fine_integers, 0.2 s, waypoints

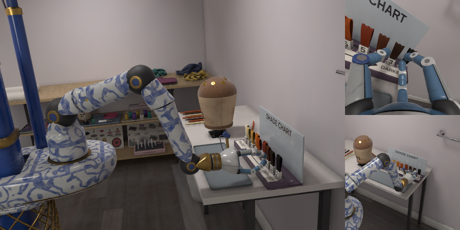R 717 -251 92, 99 -12 -5, -12 -99 -3, 25, tips 0 -38 146, 11 6 146, -11 6 147. Camera 229 -1185 578, 19 94 -29, 97 -22 -8
71708,-25149,9173,22254,-1700,21225,2525,0,-3754,14627,1064,613,14624,-1061,571,14665

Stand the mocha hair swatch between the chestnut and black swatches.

68871,-24783,11495,23487,-1770,19866,5101,0,-3586,14638,3107,1736,14630,-3103,1802,14671
